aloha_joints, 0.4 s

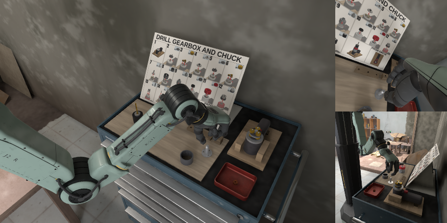R joints 27 16 110 7 -90 -11, 604 -214 94, 0 -1 -100, 97 -24 0, 23, tips 20 35 148, 31 77 150, 8 78 149, -13 49 77. Torso joints 780. Base. Camera 130 -502 711, 53 52 -67, 67 -74 -5
[0.467, 0.283, 1.915, 0.131, -1.566, -0.188, 0.20, 0.020, 0.035, 0.148, 0.031, 0.077, 0.150, 0.008, 0.078, 0.149, -0.013, 0.049, 0.077, 0.780, 0.000, 0.000, 0.000]

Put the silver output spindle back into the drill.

[0.491, 0.275, 1.879, 0.200, -1.537, -0.283, 0.23, 0.020, 0.034, 0.149, 0.031, 0.078, 0.150, 0.008, 0.079, 0.150, -0.013, 0.049, 0.080, 0.780, 0.000, 0.000, 0.000]
